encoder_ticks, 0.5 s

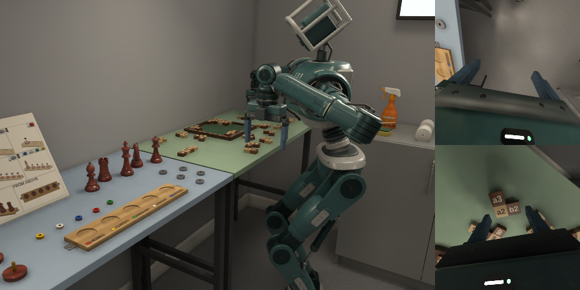R joints 91 96 -106 55 -82 78 36, 247 -748 845, 0 0 -100, -98 -22 0, 73. L joints 117 102 -91 125 -80 114 -95, 266 439 1013, 0 1 -100, -86 50 0, 110. Torso joints 344. Base. Camera 353 1590 1373, 5 -95 -31, -100 -6 2
3087,3137,842,2677,1120,2935,2458,73,3377,3209,1009,3472,1138,3341,967,110,344,0,0,2048

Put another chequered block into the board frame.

3058,3123,803,2666,1167,2884,2449,73,3377,3209,1009,3472,1138,3341,967,110,344,0,0,2048
